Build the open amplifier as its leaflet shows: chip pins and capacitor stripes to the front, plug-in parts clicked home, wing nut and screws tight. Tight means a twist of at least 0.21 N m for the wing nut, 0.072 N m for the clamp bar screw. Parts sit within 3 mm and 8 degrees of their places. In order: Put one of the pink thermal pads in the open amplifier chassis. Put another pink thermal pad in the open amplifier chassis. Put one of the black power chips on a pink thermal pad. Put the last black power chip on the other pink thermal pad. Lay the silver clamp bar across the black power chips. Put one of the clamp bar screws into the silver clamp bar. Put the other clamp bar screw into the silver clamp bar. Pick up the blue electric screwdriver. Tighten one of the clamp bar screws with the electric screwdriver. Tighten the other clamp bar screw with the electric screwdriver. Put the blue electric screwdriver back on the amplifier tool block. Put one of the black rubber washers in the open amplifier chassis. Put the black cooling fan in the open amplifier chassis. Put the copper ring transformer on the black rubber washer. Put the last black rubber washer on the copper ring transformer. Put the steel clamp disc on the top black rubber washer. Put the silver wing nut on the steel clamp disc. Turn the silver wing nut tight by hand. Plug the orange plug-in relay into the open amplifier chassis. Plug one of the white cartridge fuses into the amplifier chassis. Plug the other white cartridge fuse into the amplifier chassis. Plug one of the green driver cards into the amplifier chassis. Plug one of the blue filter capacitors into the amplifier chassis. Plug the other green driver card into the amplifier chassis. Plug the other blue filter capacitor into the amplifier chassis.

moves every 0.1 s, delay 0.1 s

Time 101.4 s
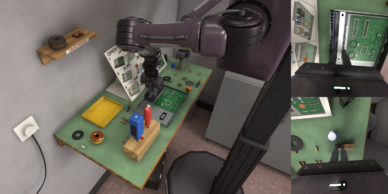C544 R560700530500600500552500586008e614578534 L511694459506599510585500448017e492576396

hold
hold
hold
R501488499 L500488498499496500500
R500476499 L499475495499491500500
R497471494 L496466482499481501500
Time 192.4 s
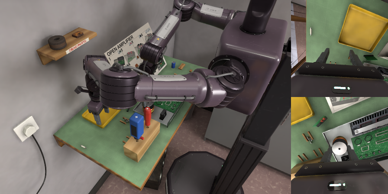C544 R505687434500600500572500569049e547589488 L452683406500600500534500594066e487585347

hold
hold
hold
R502500502
hold
R502499501
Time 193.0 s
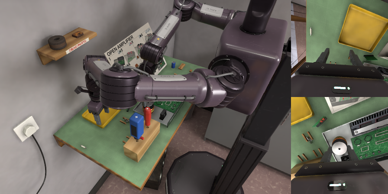C544 R505687434500600500572500569049e547589488 L452683406500600500534500594066e487585347

hold
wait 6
R502500500
R502502500
R502504500
R501504500
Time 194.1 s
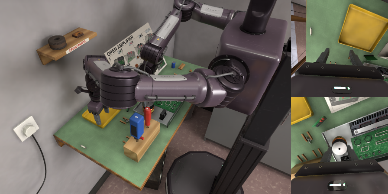C544 R505688434500600500572500569049e547590488 L452683406500600500534500594066e487585347

R501504500
R502504500
R502504501
R502504501
R502504500
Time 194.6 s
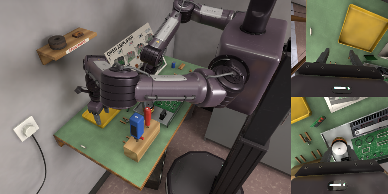C544 R505691434500600501572500569049e547591488 L452683406500600500534500594066e487585347

R501504500
R501503500
hold
hold
R501499500
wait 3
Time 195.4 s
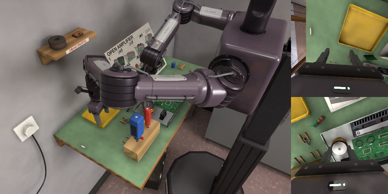C544 R505692434500600500572500569049e546592487 L452683406500600500534500594066e487585347

R502499501500500500515
R502499501500500500508
hold
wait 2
R501500500
hold
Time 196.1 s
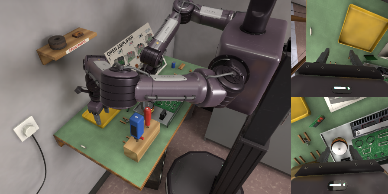C544 R505692434500600501572500569064e546592488 L452683406500600500534500594066e487585347

hold
R502496501
R502488501499501500500
R505482505 L505500502500501500460
R515483518500502500500 L515502506500502500460
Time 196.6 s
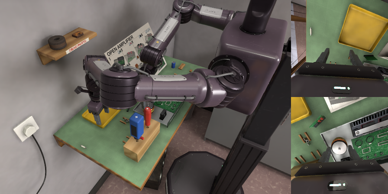C544 R505690434500600500573500569057e547591488 L452683406500600500534500594066e487585347

R526488532500504500500 L528505511500504500460
R534492542500506500500 L541509517500509500500
R538496548500507500500 L547512520500511501465
R539498550500507500500e537495546 L544515518500510500500
R538498549500507500500e540494540 L534516513500507500500
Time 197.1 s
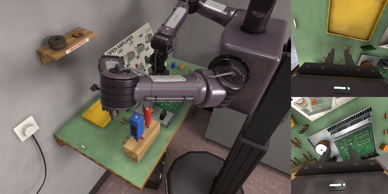C544 R519684452500600500578500562057e559588508 L468687413500600500545500589026e487587348

R538498548500508499500 L520517508500504500500
R538498548500508499500 L510515503
R536498546500506500500 L504509501
R533499542500504500500 L502504500
R529499536501503499500e542501516 L501501499
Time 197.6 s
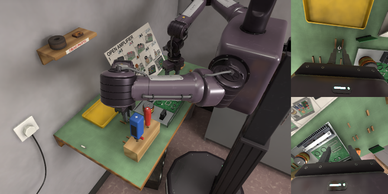C544 R540683478499600499586501551057e587586529 L478696416500600500551500586018e485590352

R523499528e533499510
R516499519
R510499512
R505499506
R502499501500500500500
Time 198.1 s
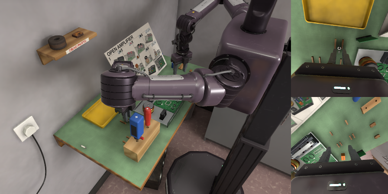C544 R552683492500600500587500549057e605587534 L479696416500600500551500586018e485590352

hold
hold
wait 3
R500500499
hold
hold
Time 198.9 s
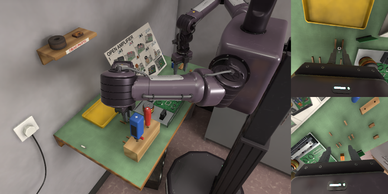C544 R552683492500600500587500549057e606587534 L478696416500600500551500586018e485590352

R501499499 L500504500500499500500
L499509500500497500500
L499510499
L500508499
hold
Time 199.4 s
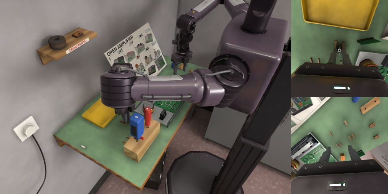C544 R552683492500600500587500549057e606587534 L478699417500600500549500587018e485592353

hold
L501499500501500500482
hold
hold
hold
